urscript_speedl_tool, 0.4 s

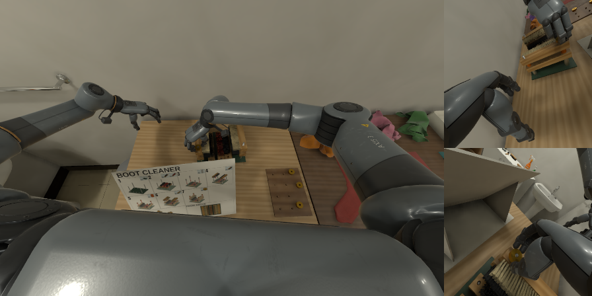R -107 582 342, 0 100 0, -95 0 -32, 26, tips 13 26 123, 25 68 124, 6 68 125, -14 43 56. L -346 550 450, 0 100 0, -85 0 -52, 82, tips 17 2 124, 28 -96 125, 6 -96 125, -13 -41 66. Base. Head 4 60. Camera 742, 0 87 50, 100 0 0

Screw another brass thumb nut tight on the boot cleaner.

speedl(in_tool([0.074, -0.111, -0.051, 0.02, 0.01, 0.28]), a=5) # right
rq_move(105) # right
set_thumb([0.007, -0.044, 0.000]) # right
set_index([0.006, 0.045, 0.000]) # right
set_middle([0.000, 0.038, -0.002]) # right
set_ring([0.000, -0.003, 0.013]) # right
speedl(in_tool([0.000, 0.000, 0.000, 0.00, 0.00, 0.00]), a=5) # left
rq_move(36) # left
set_thumb([0.000, 0.000, 0.000]) # left
set_index([0.000, 0.000, 0.000]) # left
set_middle([0.000, 0.000, 0.000]) # left
set_ring([0.000, 0.000, 0.000]) # left
set_base([0.000, 0.000, 0.000])
set_head([0.00, 0.00])
